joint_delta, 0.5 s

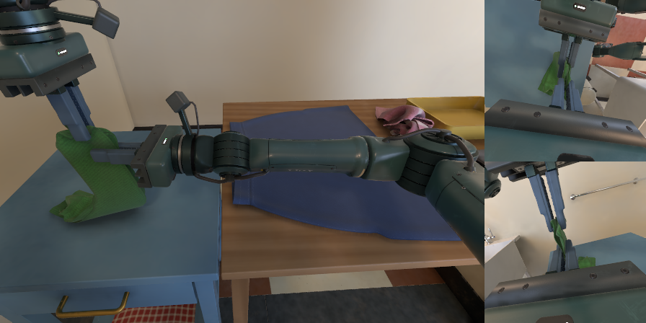R joints 80 25 -88 103 -136 -1 -144, 462 149 986, 21 98 0, 98 -21 1, 4. L joints 122 36 -99 89 -62 98 -49, 460 160 1031, -1 -5 -100, -98 22 0, 6. Torso joints 264. Base. Camera 115 -16 1206, 78 -15 -61, -18 -98 0

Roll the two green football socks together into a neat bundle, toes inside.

R500500500500500500500496 L500500500500500500500514 B500500500
